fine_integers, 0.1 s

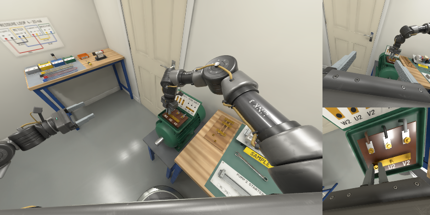R 616 -75 79, 0 0 -100, -78 -63 0, 12. L 490 348 262, 71 -71 -7, -70 -71 5, 110. Camera 129 -3 658, 68 -3 -74, -4 -100 0
61632,-7529,7926,-28331,13574,14,1201,49019,34807,26235,18327,-7107,16774,11000

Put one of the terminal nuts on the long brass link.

61645,-7561,7649,-28320,13598,14,0,49004,34797,26245,18343,-7089,16789,11000
